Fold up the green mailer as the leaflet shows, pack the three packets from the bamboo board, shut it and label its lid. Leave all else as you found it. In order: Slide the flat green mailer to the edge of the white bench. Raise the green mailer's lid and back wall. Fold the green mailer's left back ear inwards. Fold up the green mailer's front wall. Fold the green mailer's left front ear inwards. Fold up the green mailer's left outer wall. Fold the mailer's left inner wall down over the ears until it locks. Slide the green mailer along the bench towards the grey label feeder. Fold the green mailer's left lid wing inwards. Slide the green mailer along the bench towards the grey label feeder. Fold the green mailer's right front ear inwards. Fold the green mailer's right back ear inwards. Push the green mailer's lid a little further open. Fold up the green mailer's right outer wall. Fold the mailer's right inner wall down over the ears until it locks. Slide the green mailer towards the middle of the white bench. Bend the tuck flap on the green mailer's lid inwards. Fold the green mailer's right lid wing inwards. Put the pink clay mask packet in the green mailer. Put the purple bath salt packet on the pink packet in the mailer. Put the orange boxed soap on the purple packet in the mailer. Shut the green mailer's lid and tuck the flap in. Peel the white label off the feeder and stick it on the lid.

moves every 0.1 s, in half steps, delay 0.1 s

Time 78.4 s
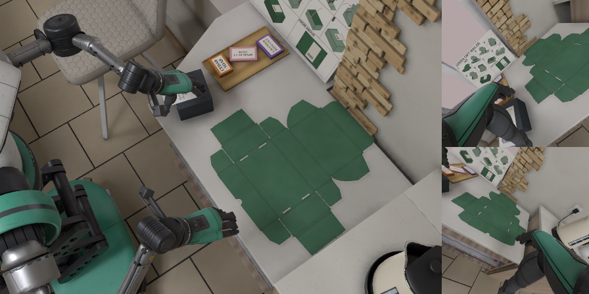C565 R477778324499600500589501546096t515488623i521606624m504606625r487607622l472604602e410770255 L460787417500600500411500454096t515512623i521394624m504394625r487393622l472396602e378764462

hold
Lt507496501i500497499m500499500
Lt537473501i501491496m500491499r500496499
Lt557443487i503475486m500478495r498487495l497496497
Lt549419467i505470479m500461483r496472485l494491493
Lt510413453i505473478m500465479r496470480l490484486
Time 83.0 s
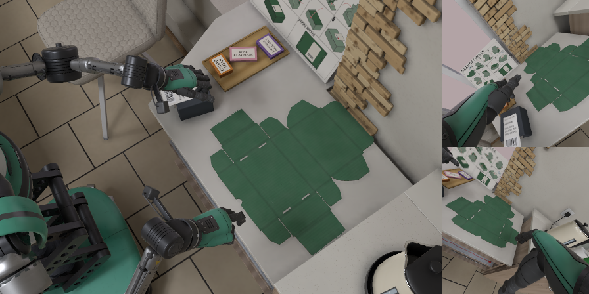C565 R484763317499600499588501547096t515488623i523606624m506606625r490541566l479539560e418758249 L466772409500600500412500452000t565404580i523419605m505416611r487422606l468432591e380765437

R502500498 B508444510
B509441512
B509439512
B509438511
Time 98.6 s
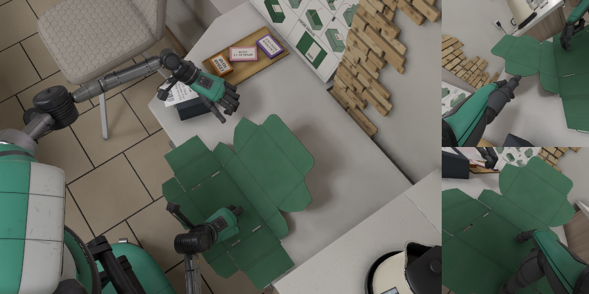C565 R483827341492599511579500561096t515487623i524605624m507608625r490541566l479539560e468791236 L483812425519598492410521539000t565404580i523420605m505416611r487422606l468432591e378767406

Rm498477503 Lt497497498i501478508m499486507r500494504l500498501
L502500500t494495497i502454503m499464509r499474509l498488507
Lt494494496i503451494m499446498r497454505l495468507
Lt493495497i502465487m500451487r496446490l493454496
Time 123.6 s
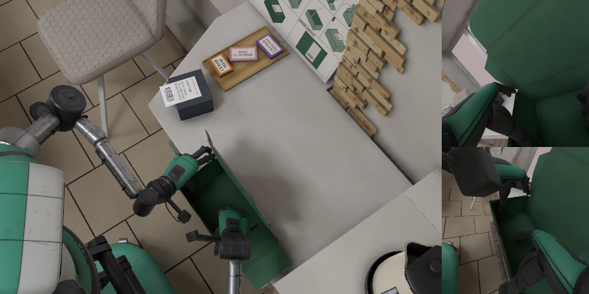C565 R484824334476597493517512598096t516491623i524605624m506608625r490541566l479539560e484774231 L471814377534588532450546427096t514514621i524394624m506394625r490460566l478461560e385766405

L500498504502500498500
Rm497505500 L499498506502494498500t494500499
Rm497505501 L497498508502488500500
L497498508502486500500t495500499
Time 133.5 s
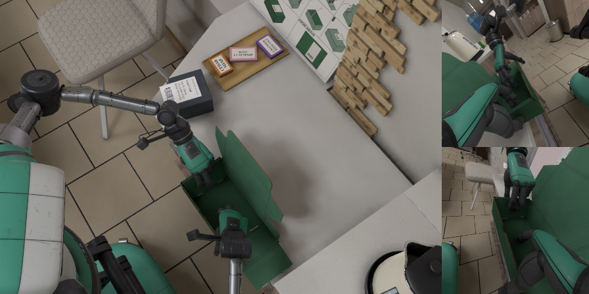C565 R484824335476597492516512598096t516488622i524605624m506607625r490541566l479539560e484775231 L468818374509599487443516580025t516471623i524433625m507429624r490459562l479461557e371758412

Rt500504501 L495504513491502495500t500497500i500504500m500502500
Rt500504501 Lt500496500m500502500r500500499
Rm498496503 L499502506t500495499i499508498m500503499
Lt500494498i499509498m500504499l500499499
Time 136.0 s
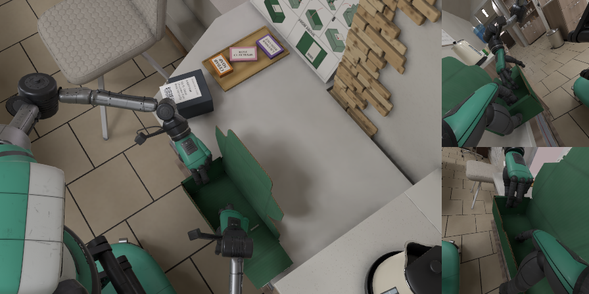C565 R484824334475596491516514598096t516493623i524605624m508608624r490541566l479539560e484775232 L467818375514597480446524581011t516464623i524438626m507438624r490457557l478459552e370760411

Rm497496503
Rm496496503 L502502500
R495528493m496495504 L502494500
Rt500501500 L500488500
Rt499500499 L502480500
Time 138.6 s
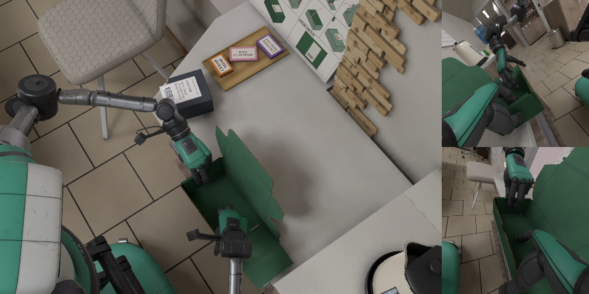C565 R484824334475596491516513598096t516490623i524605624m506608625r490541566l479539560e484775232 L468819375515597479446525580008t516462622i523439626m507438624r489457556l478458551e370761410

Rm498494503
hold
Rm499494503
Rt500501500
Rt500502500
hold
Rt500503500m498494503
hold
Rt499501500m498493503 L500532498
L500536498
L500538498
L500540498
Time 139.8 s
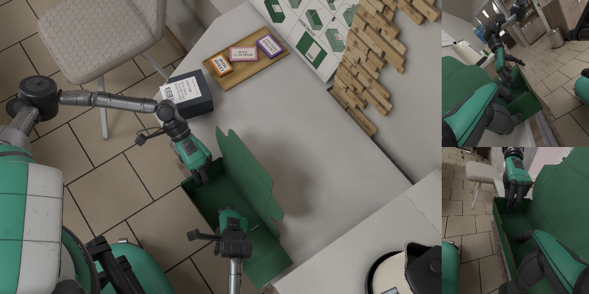C565 R484824334475596491516513598096t516492623i524605624m506607625r490541566l479539560e484775232 L468820375515597479446525580009t516462622i523438626m507438624r489457556l478458551e370761410

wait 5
Rm499492502
hold
L500544498
L500548498
hold
L500548498
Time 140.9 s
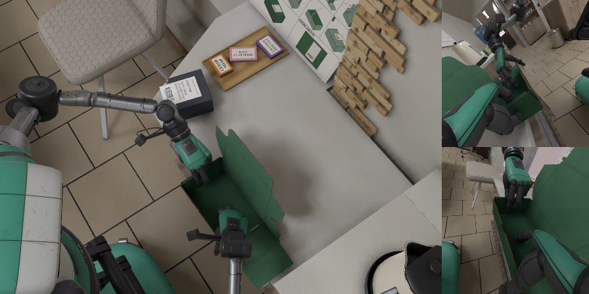C565 R484824334475597491516513598096t516492623i524605624m506607625r490541566l479539560e484775232 L468820375516597480446526580009t516462622i523438626m507438624r489456556l478458551e370762410

Rm499491503
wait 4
Rm499490503
Rm499490504
L498544500t501484494i498512496m499508497
L496534502t500497499i500502499m500502499
L496522504t500501500i500499500m500499500
L495510507t500502500i500499500m500499500
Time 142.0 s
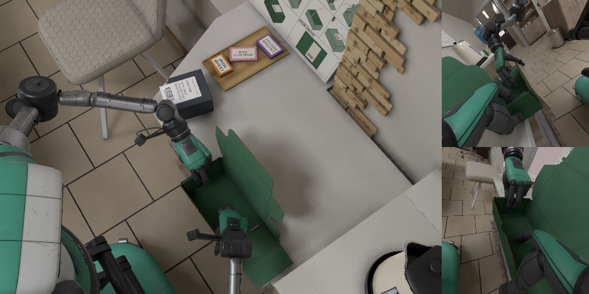C565 R484824334475597491516513598096t516492623i524605624m507607625r490541566l479539560e484775232 L468820375516597480447525581010t516462622i523437627m507437624r489456556l478458551e369762410

Rm498490503 L495502507t500502500i500499500m500499500
Lt500502500i500499500m500499500e498490504
L496502504t500503500i499498499m500498499
Rm497491502 L498498504
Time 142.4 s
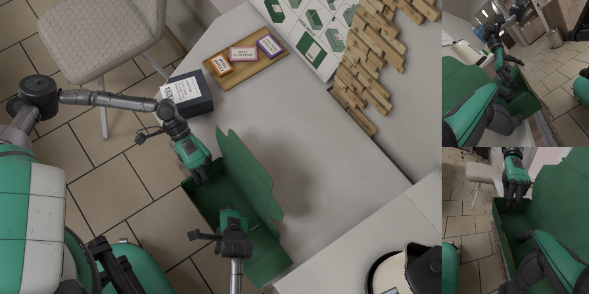C565 R484824334475596492516513598096t516491623i524605624m507606626r490541566l479539560e484775231 L467820375514597480446525581016t516465622i524434627m507434625r489456556l478458551e369761411

L500496504t499502502i500506498m499499500r501503510l501503509
Lt499502502i501503499m499498501
Rt498501500 Lt499501502
Rm497491503 Lt500498501
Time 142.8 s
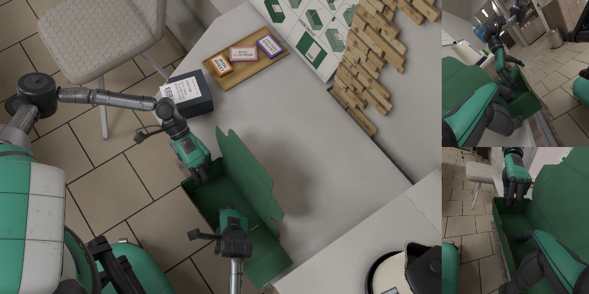C565 R484824334475596491516513598096t516491623i524605624m507606625r490541566l479539560e484775232 L467819376514597480446524581021t515468624i524433626m506431625r490459564l479461558e369760411

Lt500497500
Rm497492503 Lt500496500
Lt500496500
Rm497492503
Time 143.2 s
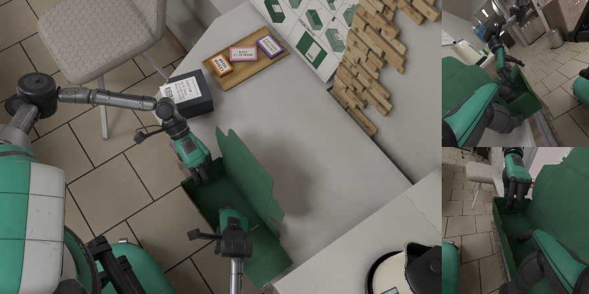C565 R484824334475596491516513598096t515491623i524605624m507606625r490541566l479539560e484775232 L467819376514597480446524581020t515466624i524432626m506430625r490459566l479461560e369760411

Lt500496500
Lt500496500
Lt500496500
Lt500496500
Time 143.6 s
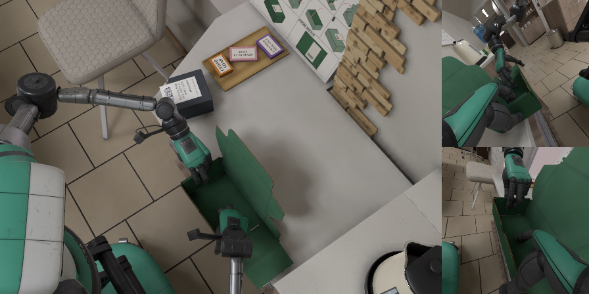C565 R484824334475596491516513598096t515491623i524605624m507606625r490541566l479539560e484775232 L467819376514597480446524581015t515461625i524432626m506430625r490459566l479461560e369760411

Rm496492503 Lt500497499i499505499m500502500
Lt501485494i498511497m500508498r500500498l500500498
Lt503475487i498517495m500513495r500500497
Rm497493503 Lt504471484i498519493m499514494l501500497
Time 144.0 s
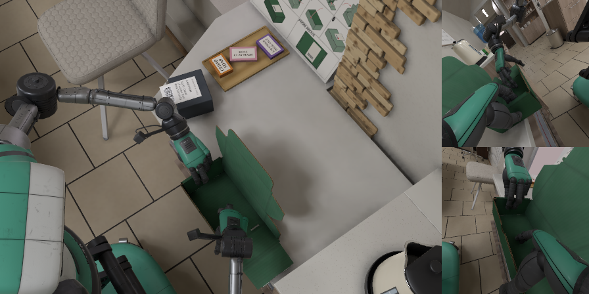C565 R484824335475596491515513598096t515491623i524605624m506606625r490541566l479539560e484775232 L466819376514597480446524581011t515458624i524432626m506432625r490459566l479461560e369760411

Rt500501501 Lt504472485i497520493m499514494r500500497
Li497519494r500500497l501499497
Lm500513495
L502500502r500500497l500500498
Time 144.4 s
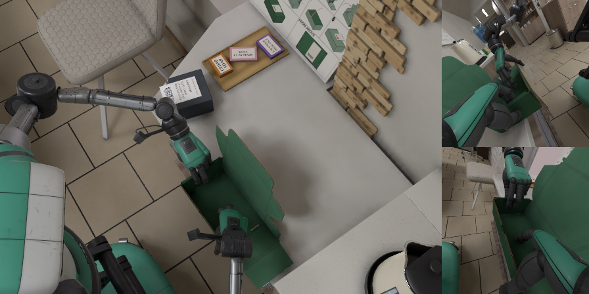C565 R484824334475596491515513598096t515491623i524605624m506606625r490541566l479539560e484775232 L466819376513597480446524581007t515457623i523435625m506434624r490459562l479460556e369760411

Ll500500498
Lm499511496r499500497l500500498
hold
L502500502r500499498l500499498
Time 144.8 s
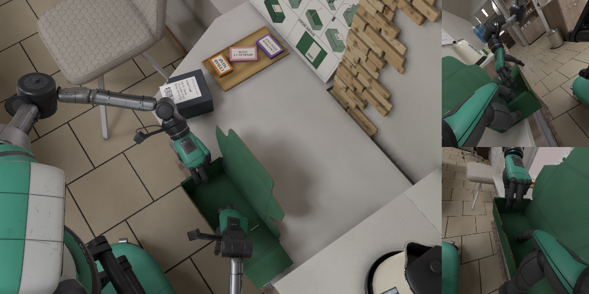C565 R484824334475596491515513598096t515491623i524605624m506606625r490541566l479539560e484775232 L466819376513597480446524581007t515457623i524435625m506435624r490459558l479460553e369760411

L504500504
hold
Rm497493502 Lr499499499l500499499
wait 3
Rm497493503
hold
L502498502
L504494500
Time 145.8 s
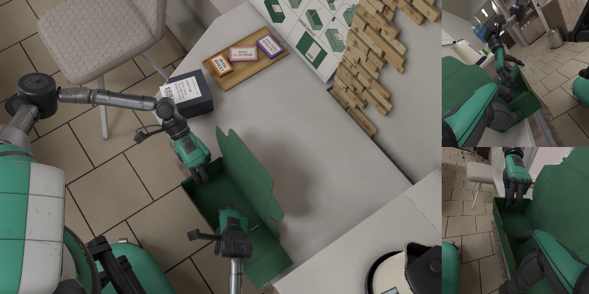C565 R484824334475596491515513598096t516491623i524605624m506606625r490541566l479539560e484775232 L467819376513597480446524581007t515457623i524435625m506435624r490458556l478458551e369760411

L506488499
L508482497
L507478495
Rm497494503 L507478493t504471485i498514495r500499500
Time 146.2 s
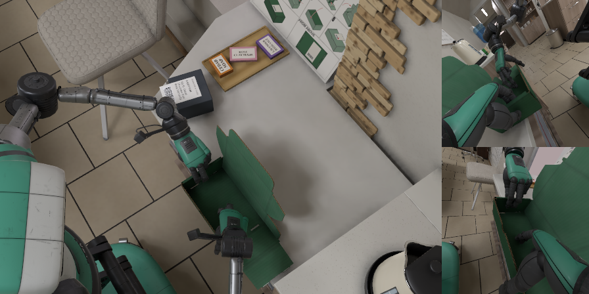C565 R484824335475596492515513598096t516491623i524605624m506606625r490541566l479539560e484775232 L467818376513597480446524581004t515457623i524438625m506437624r490458556l478458551e369760411

Rm498495503 L507480493
L506482495
Rm497496504 L506484495
hold
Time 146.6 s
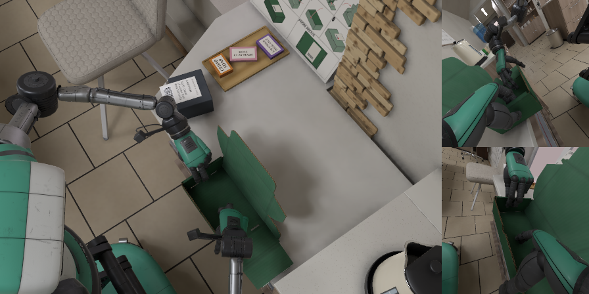C565 R484823335475597492516512598096t516492623i524605624m507605625r490541566l479539560e484775231 L467816376513597481446523581004t515458624i524439625m506438624r490457556l478458551e369759411

Rm497497504
hold
Rm497498503
Rm497498502
Rm497499502
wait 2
Rm496500502 L506492495
L506502495
L506510495
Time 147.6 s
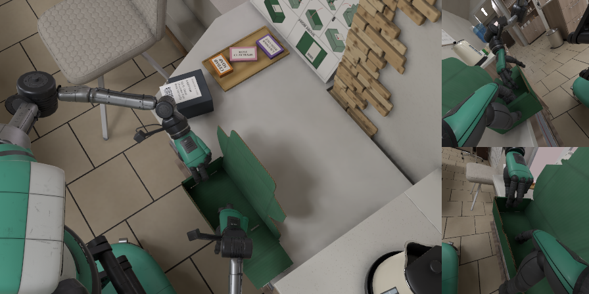C565 R484823335475597492516512598096t516492623i524605624m507605626r490541566l479539560e484775231 L467817376513597481446523581004t515458624i524439625m506438624r490457556l478458551e369759411

Rm497500502 L506516495
L506516495t504469483i498512495m500506497
L506520495t503470485
Rt500500499 L506526495
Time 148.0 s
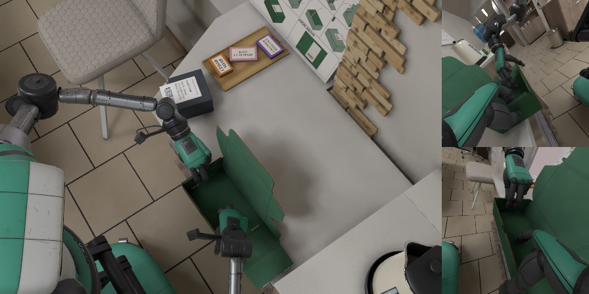C565 R484824334475597491516513598096t515492623i524605624m505606626r490541566l479539560e484775232 L467819376514597480446524581004t515458624i524439625m506438623r490457556l478458551e369760411

Rt500497499 L505534493t504471485i497514495m499509496
Rt500496499m499499501 L505536493
Rt500497500
Rt500499501
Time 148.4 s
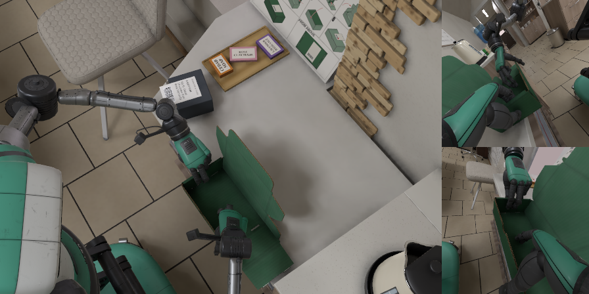C565 R484824334475597491516513598096t515490623i524605624m505607625r490541566l479539560e484775232 L467820376515597480446525581004t516456623i523438625m506437623r490457556l478458551e369761410

Rt500499500
Rm499499502
hold
Rm500498502
hold
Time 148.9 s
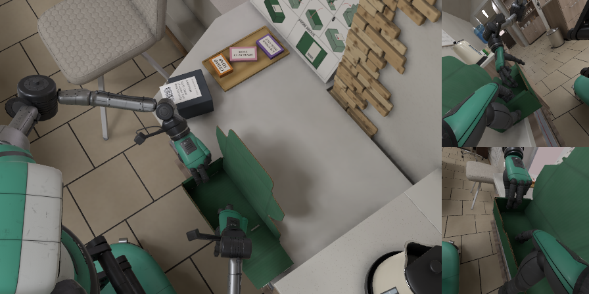C565 R484824334475597491516513598096t515488623i524605624m506607624r490541566l479539560e484775232 L467820376515597480446525581004t516456623i523438625m506437623r490457556l478458551e369761410

Rm500498503
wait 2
L507534491
L507538491
Rm500497502 L505540491
hold
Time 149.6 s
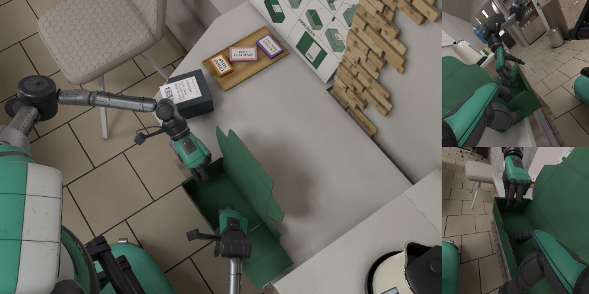C565 R484824334476597491516513598096t515488623i524605624m506607625r490541566l479539560e484775232 L467820376515597480446525581004t516456623i523438625m506437623r490457556l478458551e369761410

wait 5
L505544491
Rm500496502 L505548491
hold
hold
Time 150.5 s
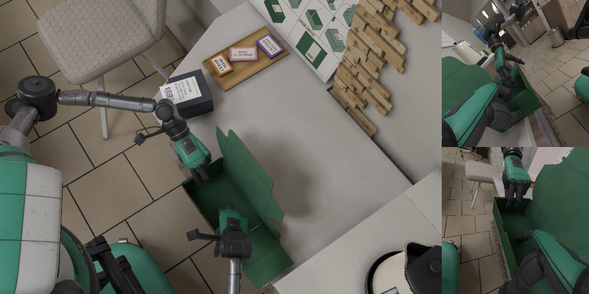C565 R484824334476597491516513598096t515488623i524605624m506607625r490541566l479539560e484775232 L467820376516597480447525581004t516456623i523438625m506437623r490457556l478458551e369762410

Rm500495503
hold
Rm500495503
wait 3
Rm500494502
hold
hold
Rm500494503
hold
hold
Rm500493503
hold
Rm501493503
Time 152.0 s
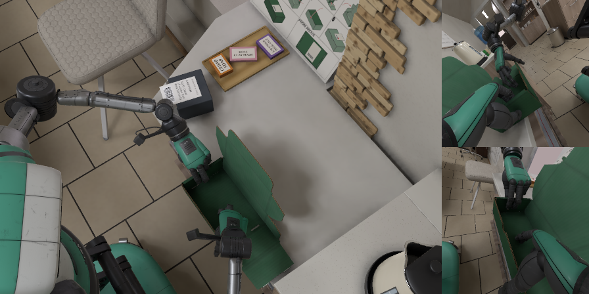C565 R484824334476597491516513598096t515488623i524605624m506607625r490541566l479539560e484775232 L467820376517597481447526581004t516456623i523438625m506437623r490457556l478458551e369762410

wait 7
Rm500492502
hold
hold
Rm500492503
hold
hold
hold
hold
hold
R497518492 L505534491
R497508492 L505522491
R497500494m500490503 L505510491
R497492494 L503500494e506492501
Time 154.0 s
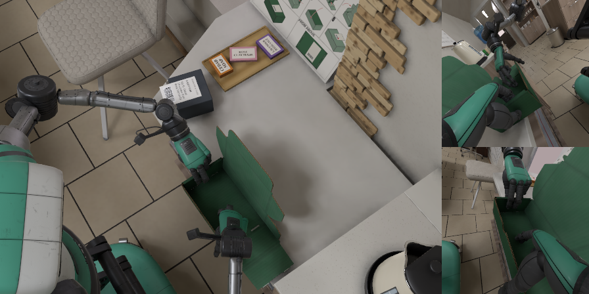C565 R484823334475596489516515598096t515488623i524605624m506607626r490541566l479539560e484775232 L467820376516597480447525581004t516456623i523438625m506437623r490457556l478458551e369761410

R500492496 L502498496
Rm500500499
Rm500506497 L498502498
R498502500m500507497
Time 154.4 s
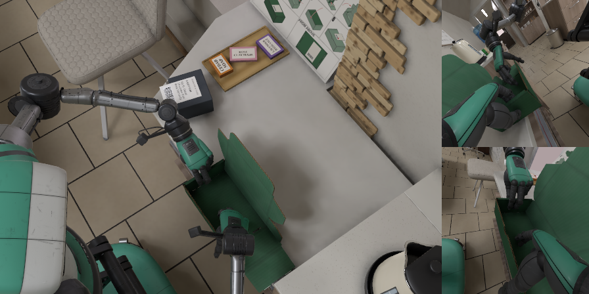C565 R484822333473595486515518597096t515488623i524605624m506599628r490541566l479539560e485774232 L468819375514597480446524581004t516455623i523437625m506436624r490457556l478458551e370760411

Rm500506498
hold
R498504500m500501500 L498504498
L496504498
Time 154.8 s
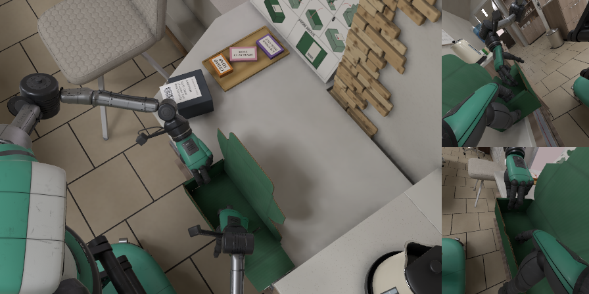C565 R484822333473595486515519597096t515488623i524605624m506606625r490541566l479539560e485774233 L468819375513597480446524581004t516455623i523437625m506436624r490457556l478458551e370760411

hold
R500502500
hold
hold
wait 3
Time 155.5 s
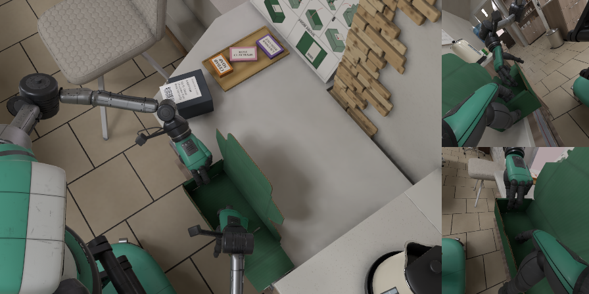C565 R483822333473595485515519597096t515488623i524605624m506606625r490541566l479539560e485774233 L468820375513597480446524581004t516455623i523437625m506436624r490457556l478458551e370760411

hold
Lt504474486i499516494m500512495 B500501500
B501508499
B502520497
B502534495
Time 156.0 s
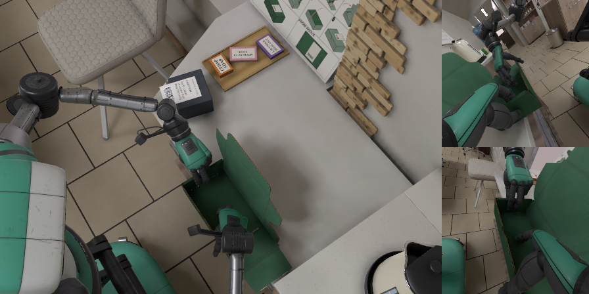C565 R483822334472595486515519597096t515488623i524605624m506606625r490541566l479539560e484774234 L467820376513597480446524581004t516455623i524437625m507436624r490457556l478458551e369760412

B503545494
B504553493
B505555493
B504553493
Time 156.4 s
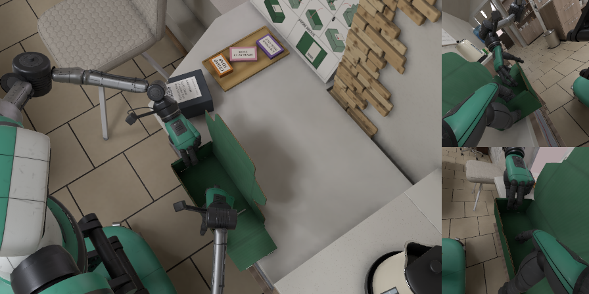C565 R473822351472595486517519597096t515488623i524605624m506606625r490541566l479539560e474774248 L458820393513597480448524582004t516455623i524437625m507436624r490457556l478458551e362760428

B504547493
B503537494
B502524497
hold
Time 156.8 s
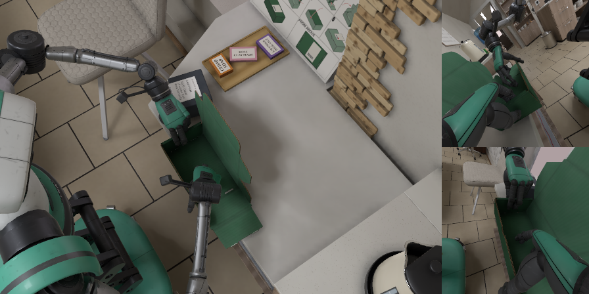C565 R466822364472595486519519596096t515488623i524605624m506606625r490541566l479539560e464774264 L452820407513597479449525583004t516455623i524437625m507436624r490457556l478458551e355760446

hold
L503498494
hold
hold
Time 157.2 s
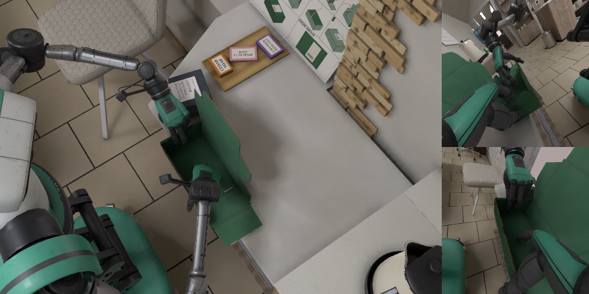C565 R465822366472595487519519596096t515488623i524605624m506606625r490541566l479539560e463774266 L451820408512597480449524583004t516455623i524437625m507436624r490457556l478458551e354760448

L498500502
hold
hold
hold
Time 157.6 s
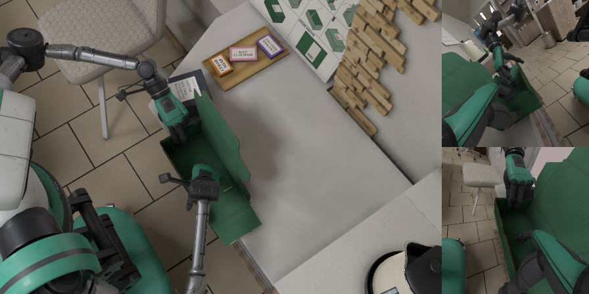C565 R465822366472595487519519596096t515488623i524605624m506606625r490541566l479539560e463774266 L451820408513597479449524583004t516455623i524437625m507436624r490457556l478458551e354760448

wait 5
Lt505474487i497517494
hold
hold
hold
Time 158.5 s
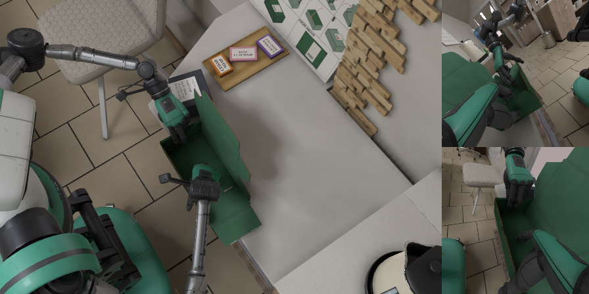C565 R465822366472595487519519596096t515488623i524605624m506606625r490541566l479539560e463774266 L451820408513597479449524583004t517455623i524437625m507436624r490457556l478458551e354760448

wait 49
Lt506474486i497517493
hold
hold
hold
hold
hold
hold
hold
hold
hold
hold
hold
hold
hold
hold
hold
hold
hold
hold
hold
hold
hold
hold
Lt505475487m499513494
hold
hold
hold
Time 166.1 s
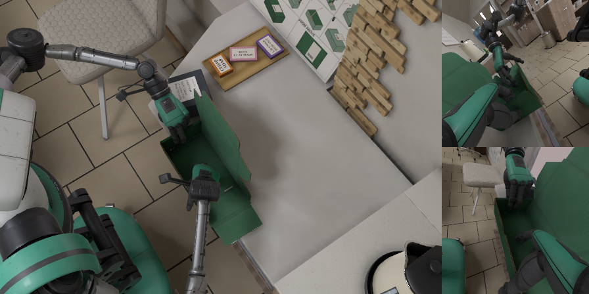C565 R465822366472595487519519596096t515488623i524605624m506606625r490541566l479539560e463774266 L451820408513597479449524583004t517455623i523437625m507436624r490457556l478458551e354760448

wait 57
R500520500
R500538500 Lt503481491i499513495m499510495
R498534496 L500498500t501493498i500504499m500504499
Rm499504501 Lt500501500i500499500m500499500
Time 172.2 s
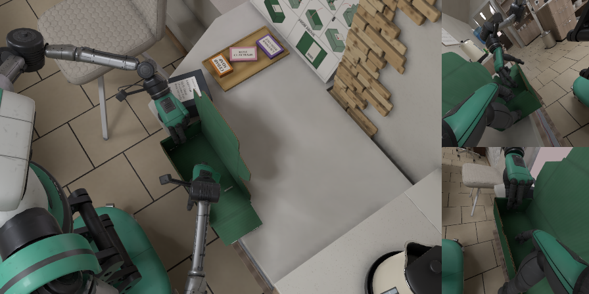C565 R466824367473596489519516597096t516487622i524605624m507603624r490541566l479539560e462775266 L451820408513597480449524583004t516456623i523437625m507436624r490457556l478458551e355760448

R497530494m498505502 Li499499500
Rt498501500 L500494502t501501500i499498500m500498500
Rm497507502 L502468502t501501500i500498500m500498500
Rm497508503 L501440506498498498500t500507500i500494500m500494500r500501501l500501501
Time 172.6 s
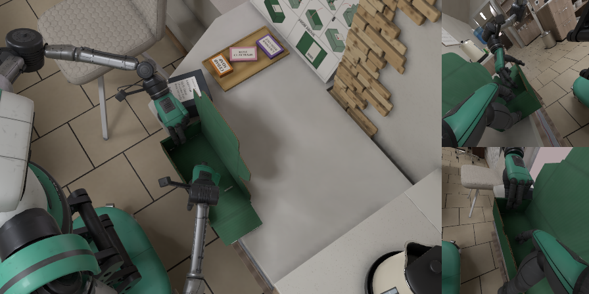C565 R466824367474596491520514597096t516487622i524605624m508602624r490541566l479539560e462775265 L450819408513597479449524583009t516458624i523435625m507434624r490457556l478458551e354760448

Rt498501500m497509503 L485428528491484493500t499519500i500492500m500490501r500502504
Rm497510502 L470432552480468486500t499517500i500494500m500493501r500501503l501502505
Rt499502500m496511501 L477448583475462479500i501499500m500497501r500501507l501501503
Rt499503500m496512500 L498468605473464477500i501503500m500502500r500501505l501501505
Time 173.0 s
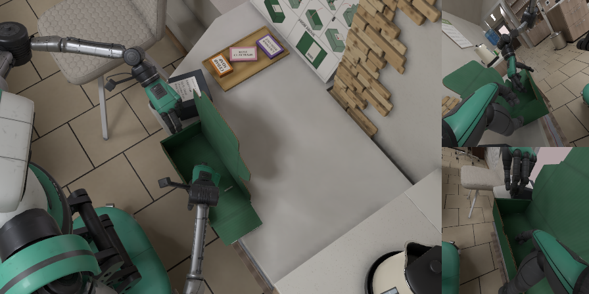C565 R466824367475596492520513597096t515488622i524605624m508602625r490541566l479539560e461775265 L447805413521595475442533574032t516473624i523427625m507425625r490459559l478460553e344755450

R497530494t500504501m496513500 L541484608477470478500m499503500r500501505l500501504e496510496
Rt501500501m496514500 L577496596482480482500m499504500r500500502l500501504e550532494
Rt501498501m496515500 L591504572482498486500m500503500r500500502l500500502e593546489
L586510545485514490500r500500501
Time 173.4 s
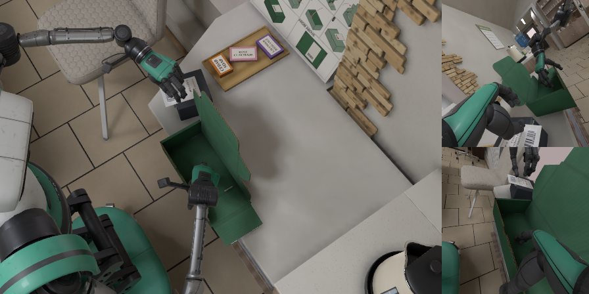C565 R465824367475596492520513597096t515491623i524605624m507602626r490541566l479539560e461775264 L454799434541585467435553554033t516477624i524430625m506428625r490460565l478461558e341757449

Rt500499500m496516499 L570508498491518495500
Rm496516498 L550504460498516500500
Rm496517498 L528502465500510502500
Rm496518497 L508504485
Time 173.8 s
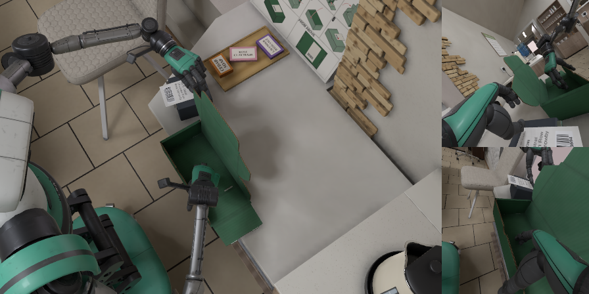C565 R465824367475596493519513597096t516487623i524605624m507603626r490541566l479539560e461775264 L468800434541580456443560557032t516477624i524430625m507430625r490460566l478461559e360763446

Rm496518497 L483502488504498504500
Rm496518497 L461500478506496503500
Rt499501500m496519496 L454500471508498503500i500499500e436480517
Rm496520496 L458498467509498505500e441474515
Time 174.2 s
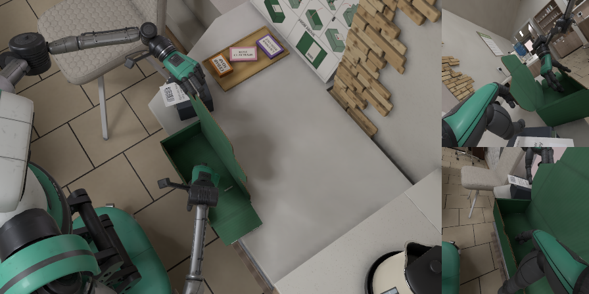C565 R465824367475596492519513597096t516487623i524605624m507603626r490541566l479539560e461775264 L465800429539582458442557559032t515477624i524430625m507430625r490460566l478461559e355762447

L467498457513494505500i500499500e447472512
Rm495520496 L476496448515492504500
L491498441519490506500
Rm495521496 L509498439523486503500i502494501
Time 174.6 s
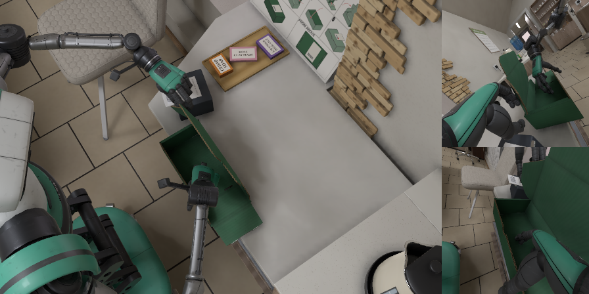C565 R465824367475596492519513597096t515488623i524605624m506604625r490541566l479539560e461775264 L457799421538587468438549561030t515477624i522434624m507430625r490460566l478461559e344756450

L523498441526484499500i502492501
Rm497520496 L531498436526486497500m501494502e529468511
L542500443524488495500i502490501m501492502e545472509
Rm500519497 L552504458521492494500m502491502
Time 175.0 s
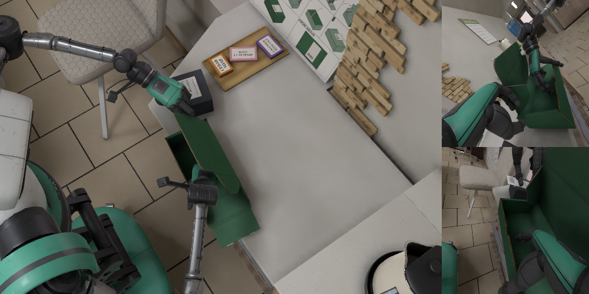C565 R466823367476597493520512597096t515487623i524605624m501606624r490541566l479539560e462774264 L459798412542590489430539560026t516477624i523434625m505436624r490460566l478461559e344750452

Rm501512498 L558506475522494496500i501491501m503490503
Rm501500501 L554504494518494496500i500496500m502491502
Rm502496503 L538504496512496497500m503492501
Rt500501500m505492504 Lt499502501i500496500m503492501
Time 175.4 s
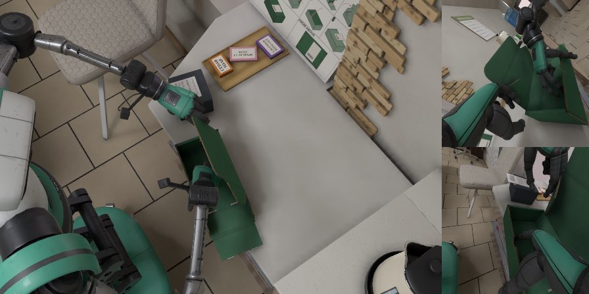C565 R466825367475597493521513597096t515487623i524605624m501624620r490541566l479539560e461775264 L469798409546589503428536559033t516477624i524428626m505429626r490460566l478461559e353750452

Rm504488506 L494508483505500509500t499504501i500493500m504492500
Rm504484506 L471510471504498522500i499493500m504492499
Rm504482506 L459508462503498526500t500502500
Rt500503500m504484505 L455508463501498528500
